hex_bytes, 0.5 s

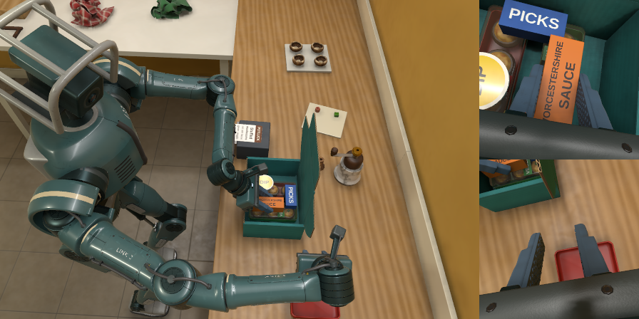R 189 856 336, 2 81 59, 100 1 -5, 35. L 97 982 550, 66 75 -3, -4 0 -100, 36. Base. Camera 1054, 1 81 59, 100 -1 0

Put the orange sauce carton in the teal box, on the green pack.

800800800800800800AEC7A880286A800800800B59800800800
